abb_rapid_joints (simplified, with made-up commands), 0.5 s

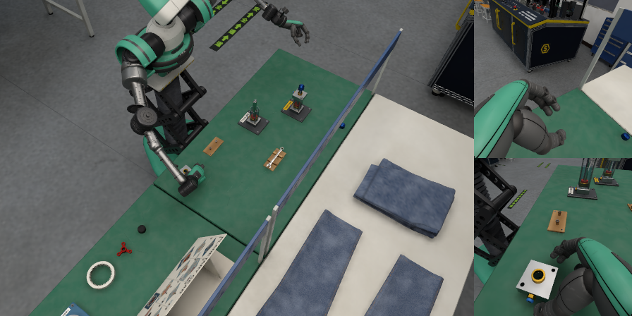R joints 79 45 -106 35 141 -99 -88, 435 -381 32, -55 7 -83, 13 99 0, 78, tips 15 1 125, 23 94 125, 6 93 125, -10 40 66, -21 39 60. L joints 58 99 -55 121 41 -53 131, 525 453 271, 70 -26 -67, -34 -94 1, 30, tips 15 -24 124, 24 -69 125, 6 -70 125, -10 -40 66, -21 -40 59. Torso joints 270. Base. Camera 1119 -1020 1574, -30 46 -84, 82 57 2
T_ROB_R: MoveAbsJ [79.2,45.5,-106.0,35.4,141.5,-99.0,-88.3], v10, fine, tool0;
T_ROB_R: g_MoveTo 77.7;
T_ROB_R: Set_thumb [15.0,0.7,124.6];
T_ROB_R: Set_index [23.4,93.6,125.1];
T_ROB_R: Set_middle [6.0,93.2,125.3];
T_ROB_R: Set_ring [-9.9,40.1,66.1];
T_ROB_R: Set_little [-21.5,38.8,59.6];
T_ROB_L: MoveAbsJ [58.3,98.7,-55.3,120.9,41.2,-53.4,131.0], v10, fine, tool0;
T_ROB_L: g_MoveTo 30.1;
T_ROB_L: Set_thumb [15.1,-24.3,124.2];
T_ROB_L: Set_index [24.0,-69.1,125.3];
T_ROB_L: Set_middle [5.9,-69.7,125.2];
T_ROB_L: Set_ring [-9.8,-39.9,66.0];
T_ROB_L: Set_little [-21.1,-39.5,59.3];
Set_torso [270.0];
Set_base [0.0,0.0,0.0];

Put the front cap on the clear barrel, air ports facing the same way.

T_ROB_R: MoveAbsJ [77.4,45.1,-105.5,34.9,141.1,-97.9,-89.3], v30, fine, tool0;
T_ROB_R: g_MoveTo 78.1;
T_ROB_R: Set_thumb [15.2,0.4,124.6];
T_ROB_R: Set_index [23.8,93.9,125.5];
T_ROB_R: Set_middle [6.0,93.4,125.3];
T_ROB_R: Set_ring [-10.0,40.0,66.7];
T_ROB_R: Set_little [-21.0,38.8,59.0];
T_ROB_L: MoveAbsJ [58.3,98.6,-55.2,120.9,41.1,-53.5,131.0], v10, fine, tool0;
T_ROB_L: g_MoveTo 30.3;
T_ROB_L: Set_thumb [14.4,-24.6,124.0];
T_ROB_L: Set_ring [-9.9,-39.8,65.9];
T_ROB_L: Set_little [-20.8,-39.6,59.4];
Set_base [-0.1,0.1,0.0];
